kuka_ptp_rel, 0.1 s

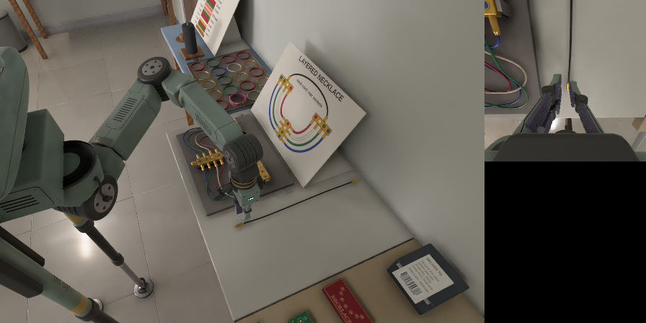R joints -53 102 83 128 76 87 102, 589 -87 857, 0 -1 -100, 3 -100 1, 14. Torso joints 609. Base. Camera 441 -496 1593, 21 61 -77, 94 -35 -2

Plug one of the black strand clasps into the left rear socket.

PTP_REL {A1 0.17, A2 -0.02, A3 0.08, A4 0.11, A5 0.07, A6 -0.07, A7 -0.27}
